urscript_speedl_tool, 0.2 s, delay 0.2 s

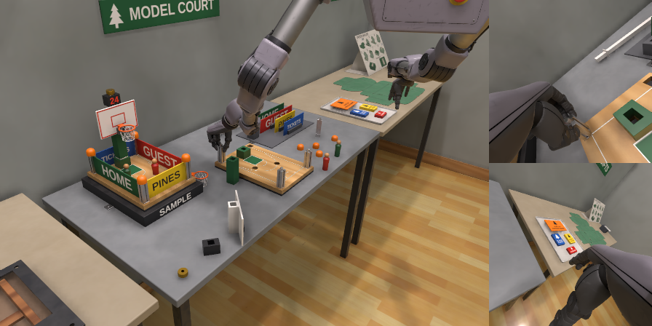R 675 573 1589, 0 100 0, 16 0 99, 96, tips 15 -12 123, 26 105 124, 5 106 125, -16 106 122, -40 102 103. L -84 667 1312, -2 100 2, 74 3 -67, 16, tips 14 -31 124, 22 -63 125, 5 -62 125, -12 -43 56, -28 -40 51. Base. Camera 753, 0 49 87, 100 -1 0

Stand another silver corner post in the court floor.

speedl(in_tool([0.000, 0.000, 0.000, 0.00, 0.00, 0.00]), a=5) # right
rq_move(0) # right
set_thumb([0.000, 0.000, 0.000]) # right
set_index([0.000, 0.000, 0.000]) # right
set_middle([0.000, 0.000, 0.000]) # right
set_ring([0.000, 0.000, 0.000]) # right
set_little([0.000, 0.000, 0.000]) # right
speedl(in_tool([0.000, -0.001, -0.007, 0.00, 0.00, 0.00]), a=5) # left
rq_move(246) # left
set_thumb([-0.009, 0.081, 0.023]) # left
set_index([0.005, -0.046, 0.012]) # left
set_middle([0.000, -0.044, 0.016]) # left
set_ring([0.000, 0.000, 0.000]) # left
set_little([0.000, 0.000, 0.000]) # left
set_base([0.000, 0.000, 0.00])
